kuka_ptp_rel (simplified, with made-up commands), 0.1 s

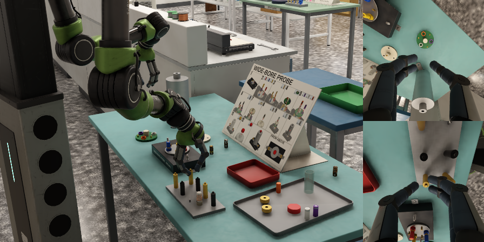R joints -33 -20 91 -39 -48 -113, 335 -118 822, 0 0 -100, -97 24 0, 18, tips 0 -18 145, 12 17 147, -12 17 147. L joints 5 5 95 -41 -104 -89, 477 326 988, 0 0 -100, -26 97 0, 25, tips 0 22 146, 12 -20 147, -12 -20 147. Torso joints 816. Base. Camera -549 -1254 1511, 56 75 -34, 79 -61 -5

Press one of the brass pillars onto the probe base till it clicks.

R: PTP_REL {A1 0.03, A2 0.09, A3 -0.22, A4 -0.06, A5 0.11, A6 0.08}
R: GRIP(9.8)
R: SET_index({index_x 0.0, index_y -1.0, index_z 0.0})
R: SET_middle({middle_x 0.0, middle_y -1.0, middle_z 0.0})
